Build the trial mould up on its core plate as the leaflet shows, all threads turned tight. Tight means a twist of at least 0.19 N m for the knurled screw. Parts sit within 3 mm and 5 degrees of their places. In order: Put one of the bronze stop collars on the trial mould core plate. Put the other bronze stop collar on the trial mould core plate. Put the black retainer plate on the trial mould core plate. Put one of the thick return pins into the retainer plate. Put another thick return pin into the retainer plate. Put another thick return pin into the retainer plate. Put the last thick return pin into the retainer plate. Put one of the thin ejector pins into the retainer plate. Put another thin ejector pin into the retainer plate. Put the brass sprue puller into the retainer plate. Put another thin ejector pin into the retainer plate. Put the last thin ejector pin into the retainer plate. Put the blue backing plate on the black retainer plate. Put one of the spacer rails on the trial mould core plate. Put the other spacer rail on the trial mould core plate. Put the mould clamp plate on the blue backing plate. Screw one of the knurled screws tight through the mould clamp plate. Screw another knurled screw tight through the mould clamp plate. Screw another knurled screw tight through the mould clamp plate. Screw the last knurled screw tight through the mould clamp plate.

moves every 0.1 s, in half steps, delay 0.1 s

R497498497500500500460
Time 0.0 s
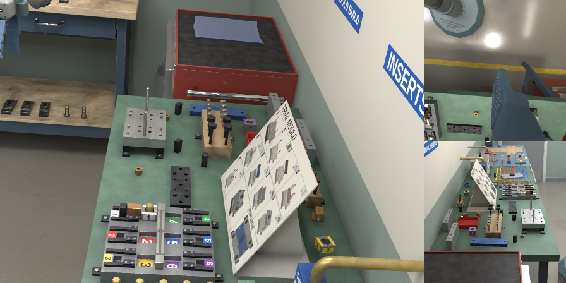C529 R383667645500600500515500599090e358534582

R507504496500496500460
R523516495500492500460
R550532494500484500461
R572548491500474500500
R586558489501470499500
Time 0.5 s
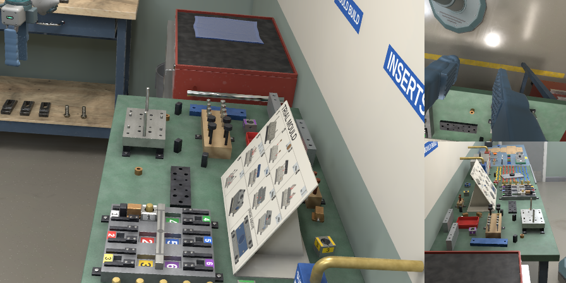C529 R390672644500600499506501600038e362536585

R591560488501468499500
R589560486501468499500
R588560487500468497500
R588560487500468497500
R589560489500468497500
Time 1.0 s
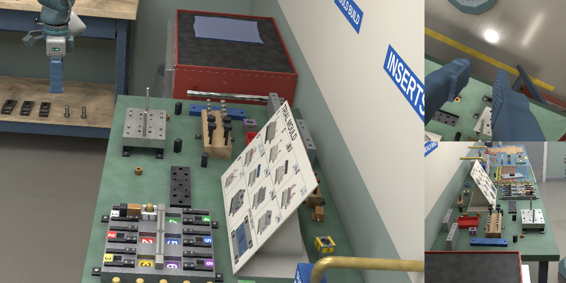C529 R415689641499600500476500597032e379547594

R589560489501470499500
R588560490501470499500
R586562489500468497500
R586562489500468497500
R586562489500470497500
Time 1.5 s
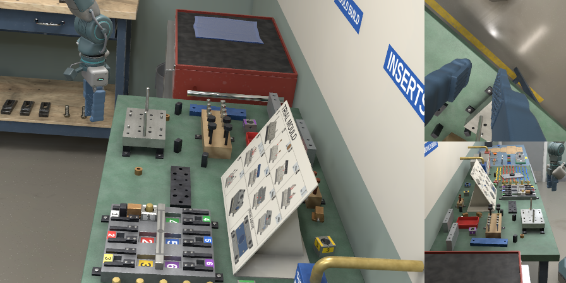C529 R439707639499600499449500586032e398562599

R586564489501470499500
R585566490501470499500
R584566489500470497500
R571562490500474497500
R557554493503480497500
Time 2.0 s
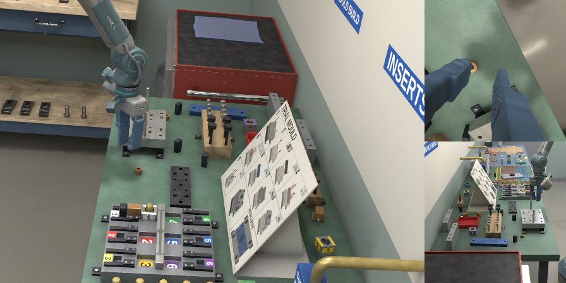C529 R462725636499600499427500569032e414583600

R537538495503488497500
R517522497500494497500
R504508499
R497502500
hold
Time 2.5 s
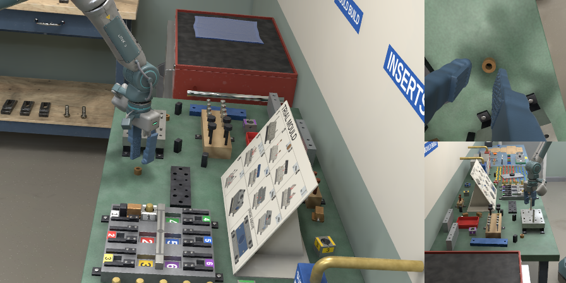C529 R470734635500600500422500562032e420594599

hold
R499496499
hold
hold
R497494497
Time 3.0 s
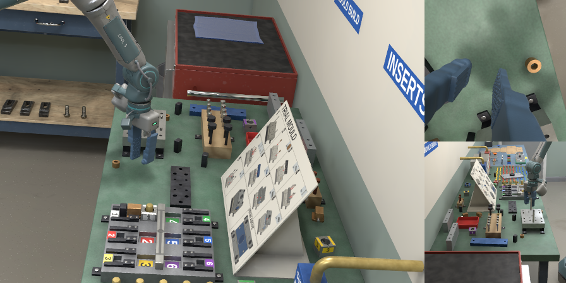C529 R470734635500600500422500562032e420594600

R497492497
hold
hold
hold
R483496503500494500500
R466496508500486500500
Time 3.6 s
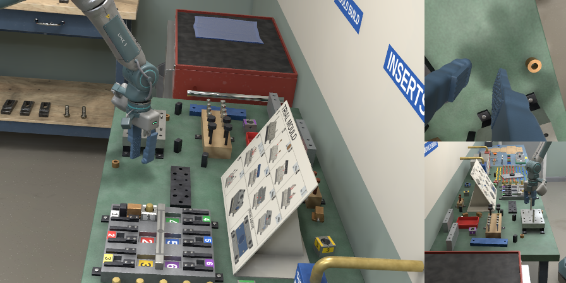C529 R469733635500600500422500562032e420593600

R443494516500478500500
R427496520500472500500
R432500519500474500500
R446504513500478500500
R467506506501486501500
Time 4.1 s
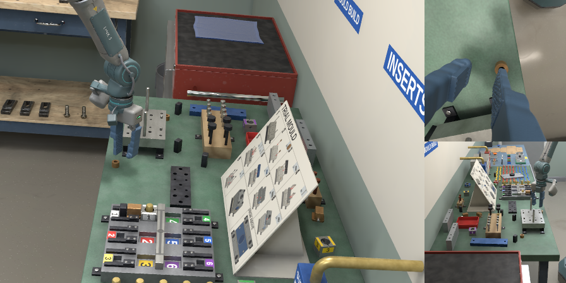C529 R455733639501600500411501546032e414589604

R483506503501494501500
R493504498
hold
hold
hold
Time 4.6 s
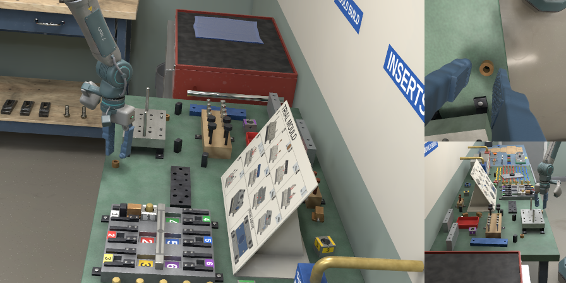C529 R451735640500600500408500540032e413589606

R499514499
R499532499
R499540499
R501534499
R500522497
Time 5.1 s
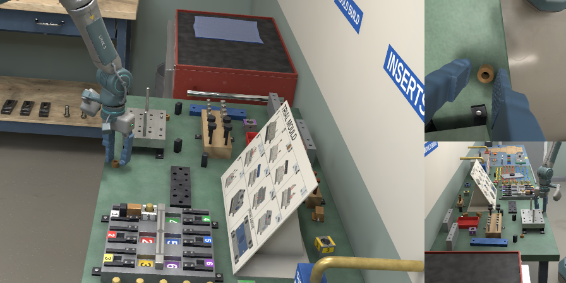C529 R451742641500600500408500540032e414594607

R499510496
hold
R499498499
R499498499500500500468
hold
hold
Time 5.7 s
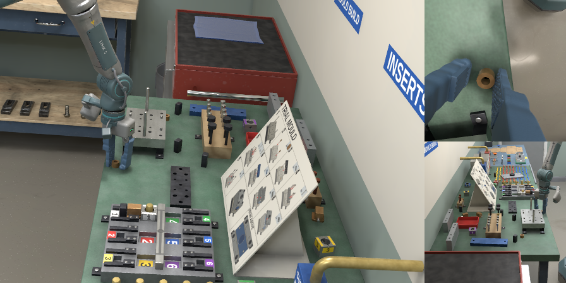C529 R452744640500600500408500540029e415597608

hold
hold
hold
R497480497
R494458494
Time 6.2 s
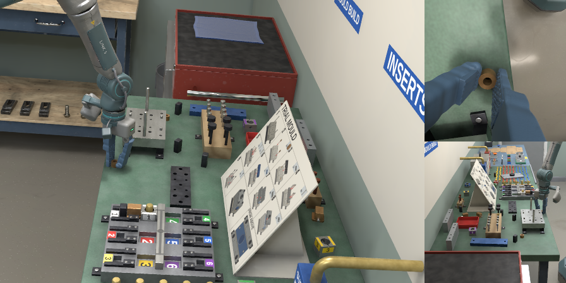C529 R452744640500600500408500540020e415597608

R486426488500496497500
R475404480499494499500
R468392475499492501500
R467394474499492501500
R468394473499492501500
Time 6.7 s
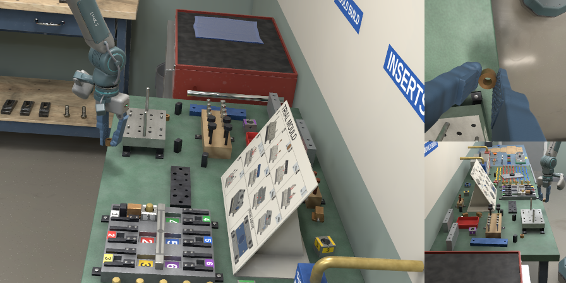C529 R447722636501600500407501536020e409578603

R467392471499492501500
R465392472499492501500
R465392472499492501500
R465392472499492501500
R467392471499492501500
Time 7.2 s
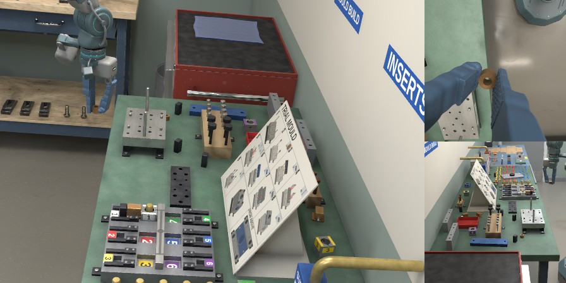C529 R438691629501600500404501528020e393551588

R467394471499492501500
R467400474499492501500
R471420478499492501500
R478442483499494501500
R486470488
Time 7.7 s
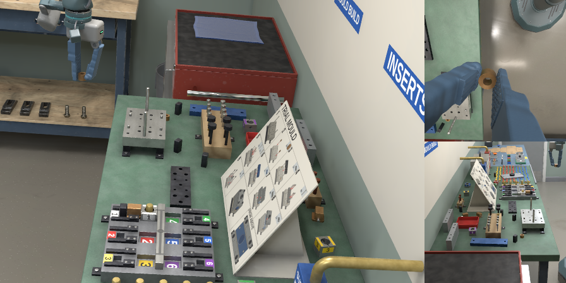C529 R431669623501600500402501521020e380539577

R492488494500498500500
hold
hold
R497498497
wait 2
R497500497
hold
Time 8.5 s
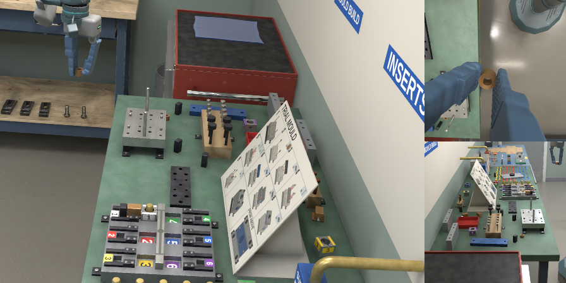C529 R430667622500600500402500520020e378537575

hold
hold
B501502500
B503509500
B505520500
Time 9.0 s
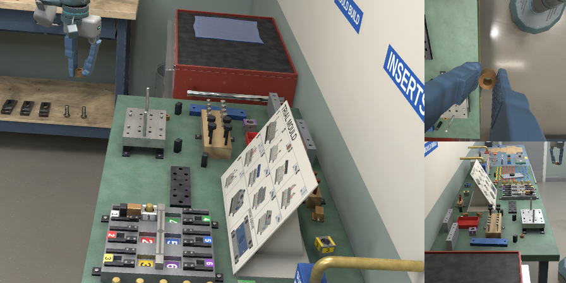C529 R430667622500600500402500520020e378537575

B508530500
B512539500
B514547499
B516554499
B517559500
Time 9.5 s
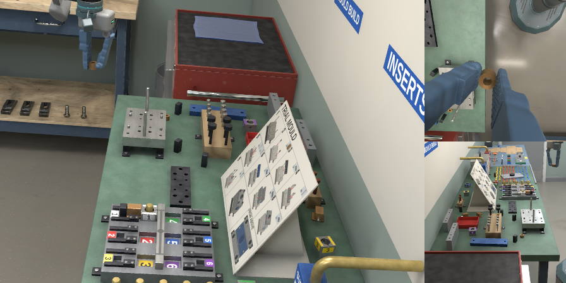C529 R437668638500600500402500520020e386537591

B518563500
B519565499
B519565499
B518563500
B517560500
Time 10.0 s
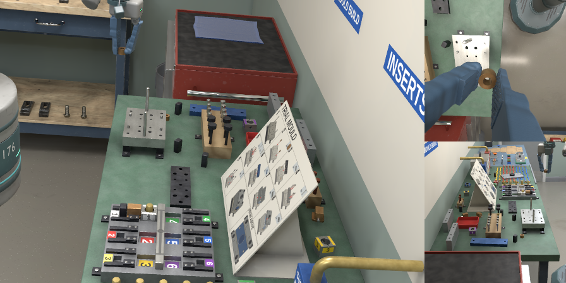C529 R452668670500600500402500520020e400537623

B516556499
B514549499
B512541500
B510532500
B507522500
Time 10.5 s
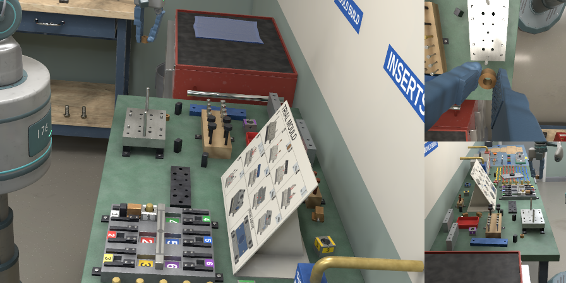C529 R465668699500600500402500521020e414537652

B503512500
hold
hold
hold
hold
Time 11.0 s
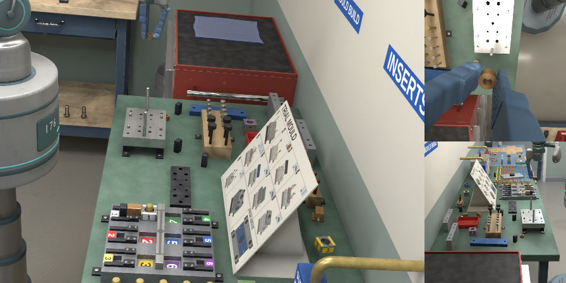C529 R467667702501600500402501521020e415537655

hold
hold
hold
hold
R497500497
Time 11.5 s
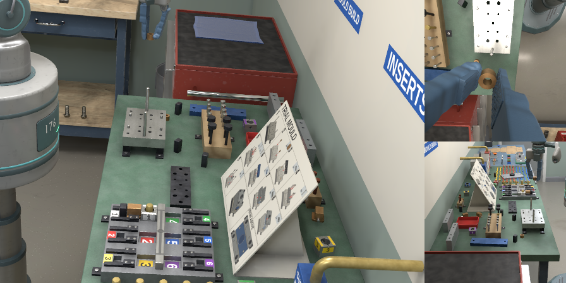C529 R467668703500600500402500521020e415537655

R499510499e503514503
R499524499e501530501
R496536499e501542501
R496544499e504546504
R497550497e507548507
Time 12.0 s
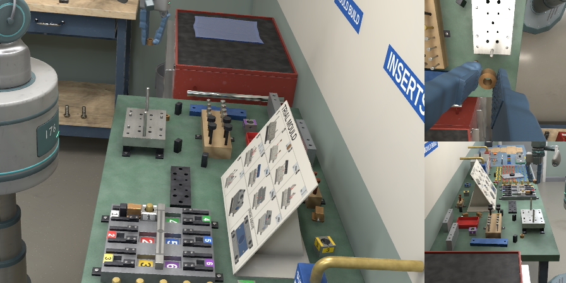C529 R467673702500600500402500521020e416542656

R499546499e506546506
R499540499e501542501
R497536497e500542500
R497536497e500542500
R496536499e501542501
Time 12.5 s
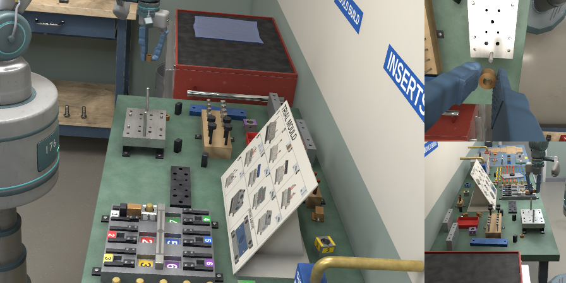C529 R467686702500600500402500521020e416554656

R496536499e501542501
R497538497e501542501
R499540499e503544503
R499540499e503544503
R499534499e500542500
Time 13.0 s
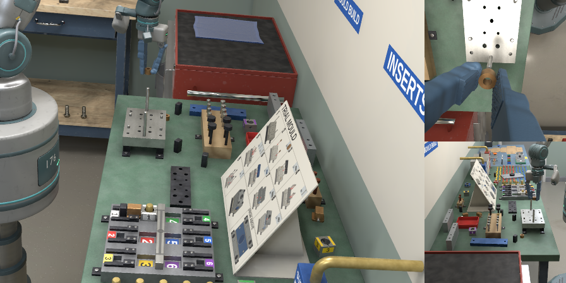C529 R467697702500600500402500521020e416565656

R497526497e496538496
R497512497e496526496
hold
hold
R497500500
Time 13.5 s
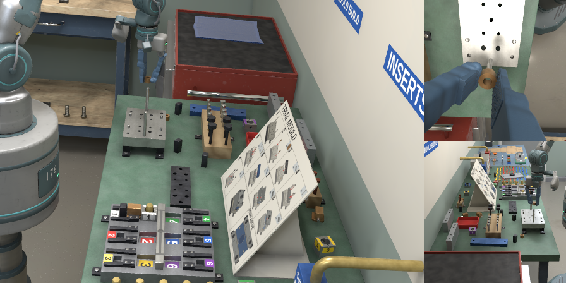C529 R467703702500600500402500521020e415573655

hold
hold
R499498504
R498500510
R498506510
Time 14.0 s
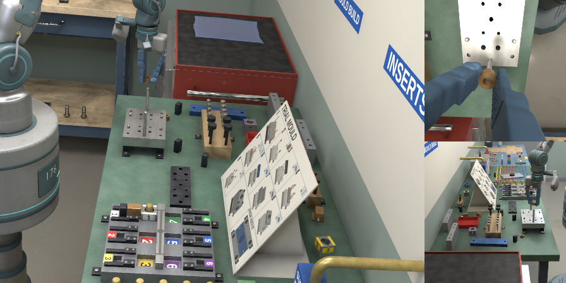C529 R467703703500600500402500521020e416573656

R497508503
R497504497
R497500497
hold
hold
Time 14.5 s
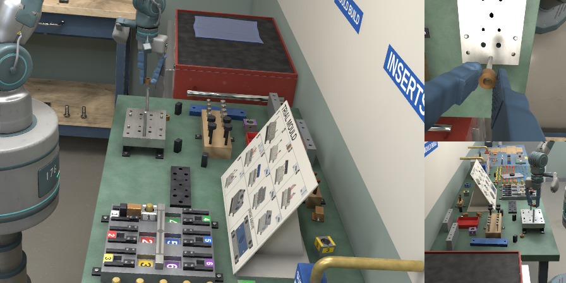C529 R467705704500600500402500521020e416574657

hold
R499506499
R499514499
R499516499
R497514497
R497512497
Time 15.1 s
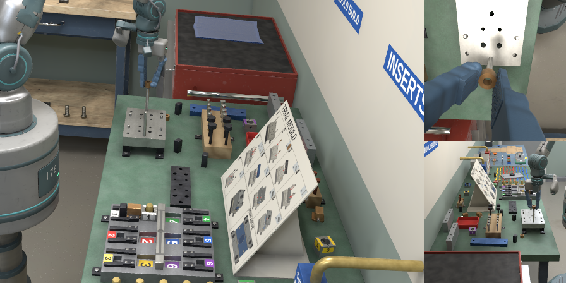C529 R467709704500600500402500521020e418575659

R499508499
R499504499
hold
hold
hold
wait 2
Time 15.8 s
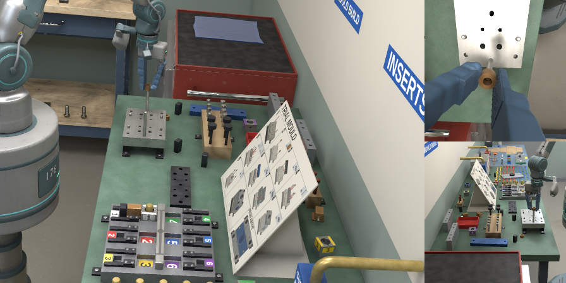C529 R468710704500600500402500521020e419576660

R497496500
hold
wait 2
R499514499
R499534499
R499550499
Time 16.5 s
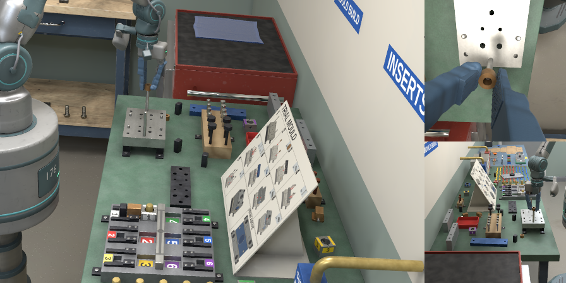C529 R467711705500600500402500521020e419576660

R499558499
R499556499
R499548499
R499532499
R499518499500500500511
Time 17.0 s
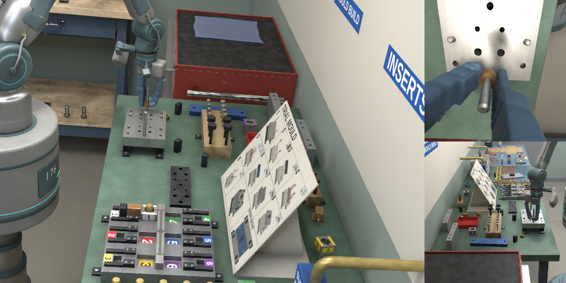C529 R467727704500600500402500521019e427584668

R499506499
hold
hold
hold
R497496500
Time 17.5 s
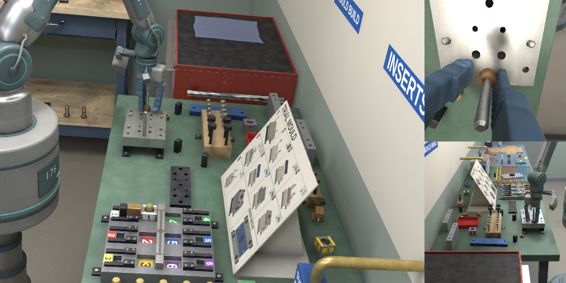C529 R467729704500600500402500521031e428585668

R494496500
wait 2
R497496497
hold
R499494499
R499478499
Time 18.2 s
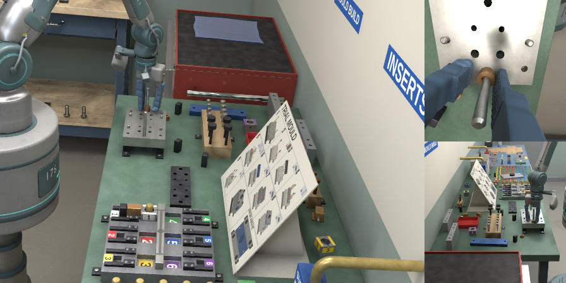C529 R467729705500600500402500521031e427584668

R497456497
R497424497
R497400500
R500392503
R503400506500498500500
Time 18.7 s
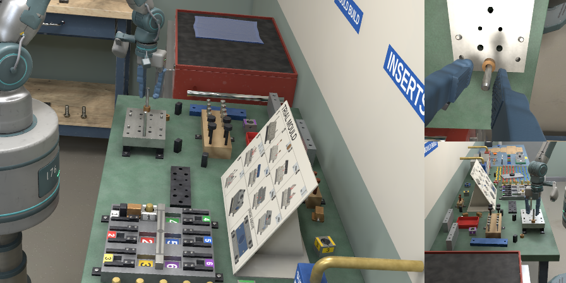C529 R467711705501600500402501521031e418575659

R510424510
R514456517
R521506524499498501500
R528548532500496500500
R533576537500496500500
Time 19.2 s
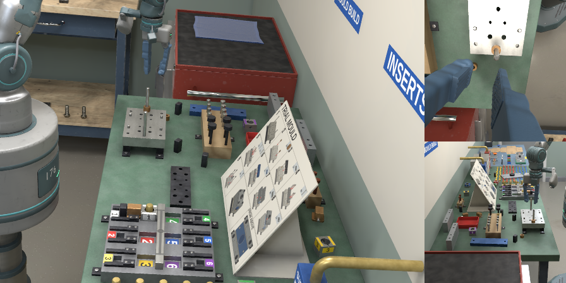C529 R471699709500600500402500519031e417574658

R533588540500496500500
R533594540501496499500
R530592537501496499500
R521582527
R512568516501498499500
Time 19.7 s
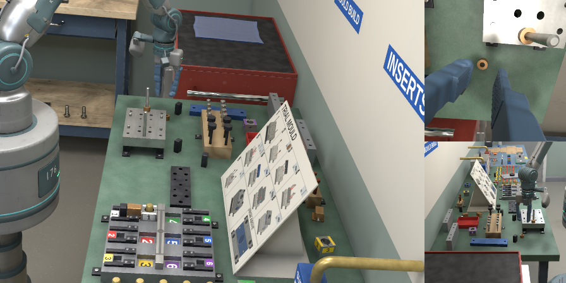C529 R480723719499600499401500515031e431590673

R506542506
R501522501
hold
hold
hold
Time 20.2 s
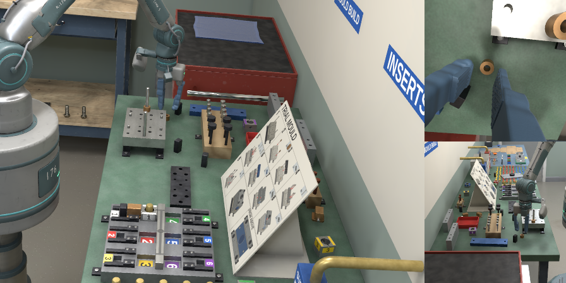C529 R482734722500600499401500515031e436598678

hold
R497510497
R497524497
R497536497
R497536497503500500500
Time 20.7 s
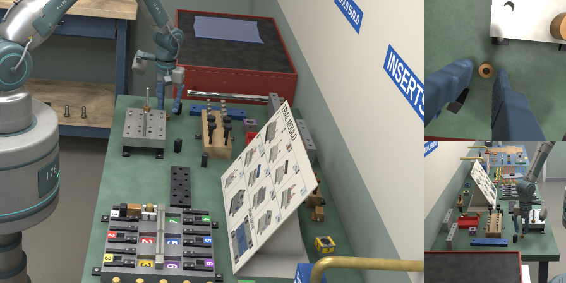C529 R482738722500600499401500515031e437599679

R500528497
R501518496
R500508497
R499502499
R499500499499500499469
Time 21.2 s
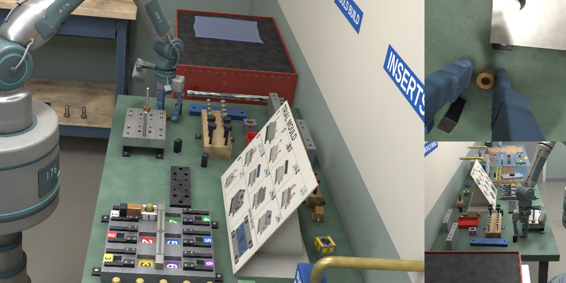C529 R482744721500600501401500515031e440603681

hold
hold
hold
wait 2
R499482499
R497458497
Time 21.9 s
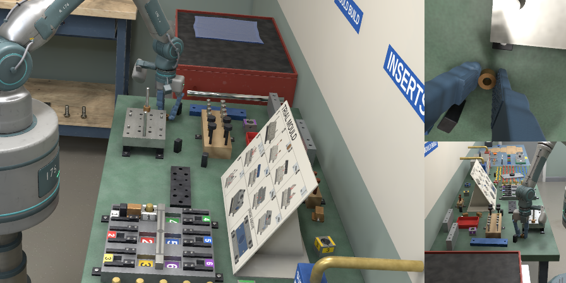C529 R482744721500600500401500515020e439603680

R496424493
R493400484500498500500
R491390470
R488396456500496500500
R486408439500494500500
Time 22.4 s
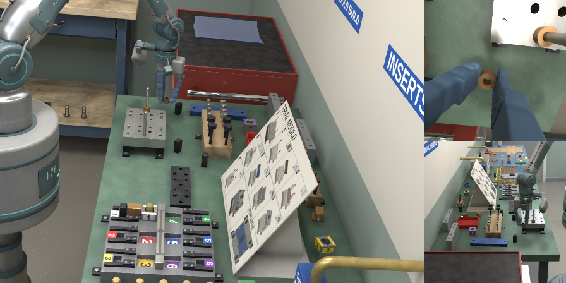C529 R482724718501600500401500514020e432590672

R480422422499492501500
R478440405499492501500
R476458398499492501500
R474474392499490501500
R474486389497490500500
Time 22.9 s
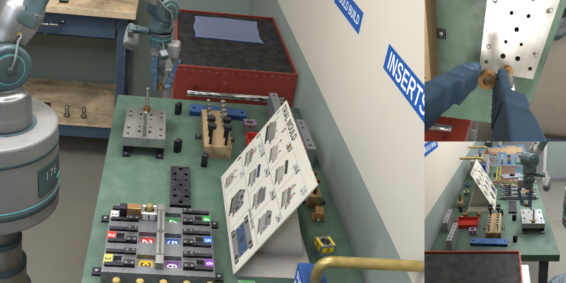C529 R477706697500600501400500507020e421575654

R475492388497490500500
R475496391497490500500
R476500403497490500500
R482504423497492500500
R488506450
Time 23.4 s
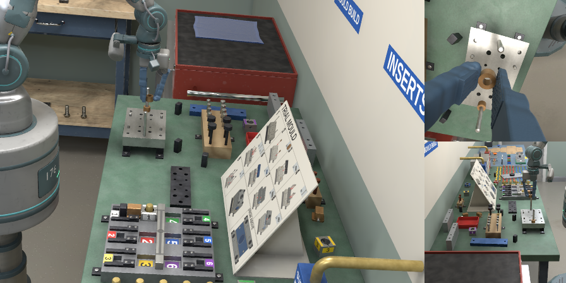C529 R470704667500600501400500496020e413567638

R495508474500498500500
hold
R497500497
hold
hold
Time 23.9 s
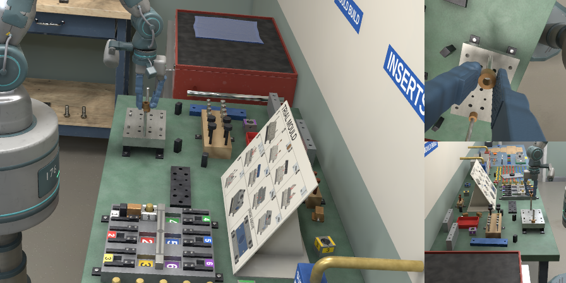C529 R469706662500600501400500495020e413567637

R500504497
R500510497
R500514497
R499512499
R499510499
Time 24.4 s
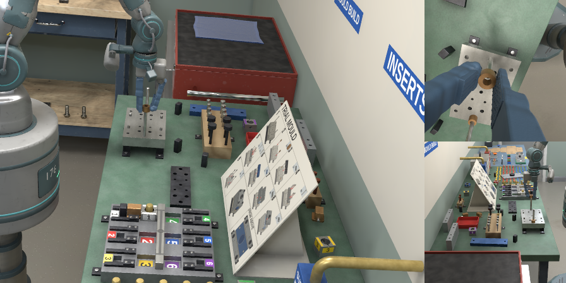C529 R470709662500600501400500495020e416568638

R497508500
hold
hold
hold
R499514499
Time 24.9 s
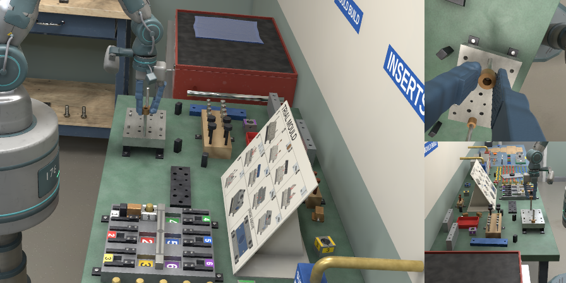C529 R470710662500600501400500495020e417569639

R499534499
R499550499
R499558499
R499558499
R499550499
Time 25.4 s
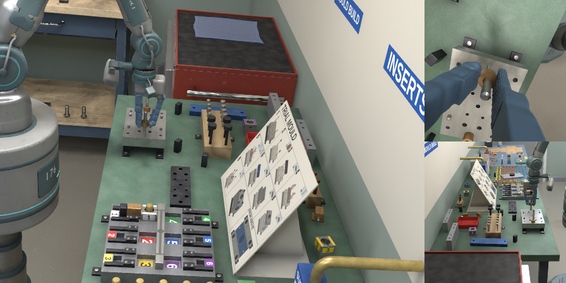C529 R470722662500600500400500495020e425573642

R499532499
R499516499500500500510
R499504499
R499500499
hold
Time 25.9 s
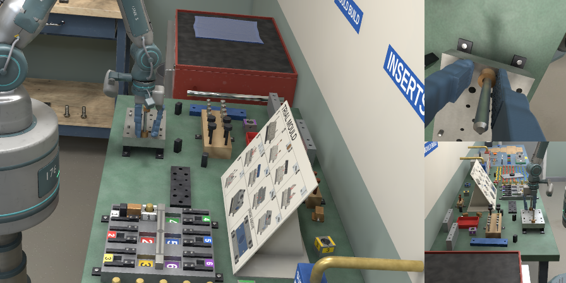C529 R469729662499600500400499495031e432578645

hold
R499496499
R496496499
hold
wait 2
R497480497
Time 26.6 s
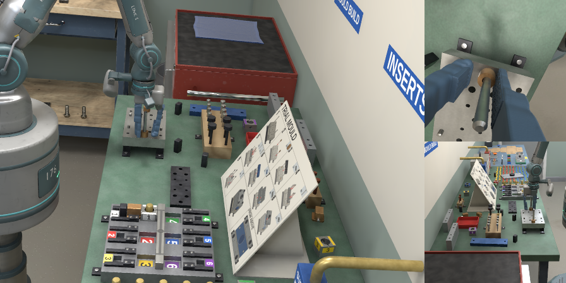C529 R469729662500600500400500495031e432577645

R497458497
R497430497
R497410497500500500538
R499402496
R500408492
